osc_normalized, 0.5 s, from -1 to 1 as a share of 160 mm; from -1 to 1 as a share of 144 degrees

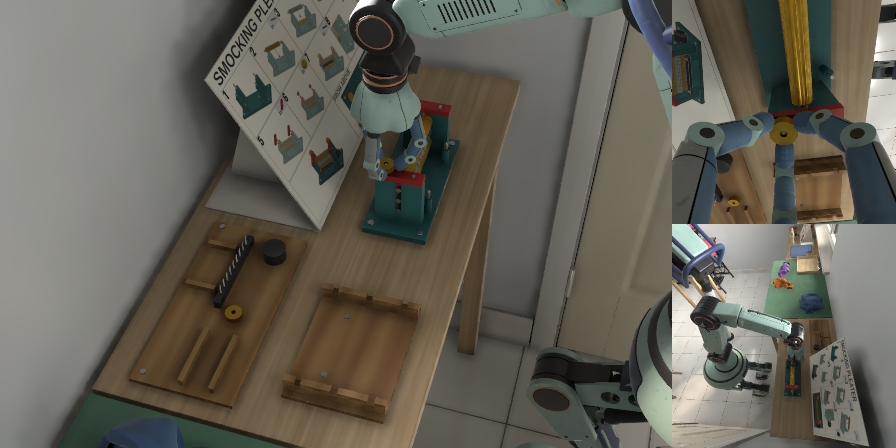R 445 -20 114, -1 0 -100, -79 62 1, 20, tips 0 -18 147, 16 9 146, -16 10 147. Base. Camera 171 927 1051, 24 -64 -73, -95 -31 -4

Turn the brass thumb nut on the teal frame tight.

[0.004, -0.001, 0.003, 0.000, -0.001, -0.430, 0.95, 0.000, 0.042, -0.024, -0.058, -0.028, -0.033, 0.051, -0.035, -0.036, 0.000, 0.000, 0.000]
